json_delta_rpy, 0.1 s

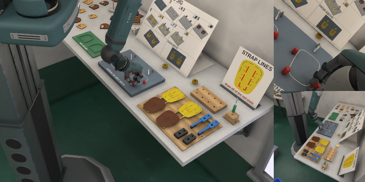R 334 217 865, 0 0 -100, 81 59 0, 2, tips 16 37 124, 24 55 126, 6 52 125. Base. Camera 444 -887 1823, -6 74 -67, 100 10 2

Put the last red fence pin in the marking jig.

{"arm": {"position": {"x": 0.0, "y": 0.7, "z": -2.0}, "grip": 0.00}}
